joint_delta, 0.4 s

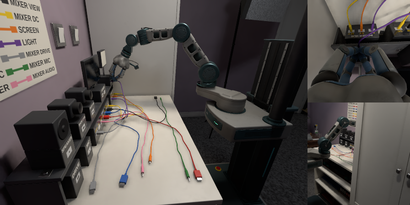R joints 59 -40 32 74 -10 45 -50, 704 -289 169, 49 -4 -87, 67 65 35, 0, tips 0 -10 159, 12 0 159, 0 7 156, -9 0 158. Torso joints 543. Base. Camera 553 721 430, -10 -91 -40, -99 10 1

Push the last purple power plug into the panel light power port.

R510490490518499477497500t500538469i450500450m500455453r548500451 B500500501
